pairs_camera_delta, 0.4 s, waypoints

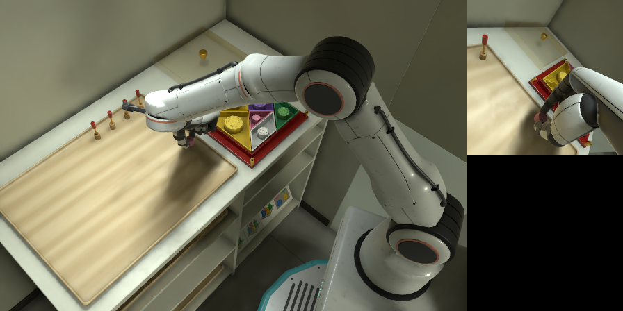R -125 -49 1237, -4 59 80, 39 -73 56, 6, tips 21 47 176, 22 86 178, 9 63 92, -14 58 81, -31 58 74. Base. Camera 1044, 4 -58 -81

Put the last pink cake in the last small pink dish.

position x=+55 y=-69 z=+21 rotation rx=-2.7 ry=-8.0 rz=-11.1 grip=-6 thumb thumb_x=+1 thumb_y=+8 thumb_z=-2 index index_x=+1 index_y=-7 index_z=-2 middle middle_x=+0 middle_y=+1 middle_z=-3 ring ring_x=+0 ring_y=+2 ring_z=-2 little little_x=+0 little_y=+1 little_z=-1 | base forward=+0 left=+0 turn_left=+0.0
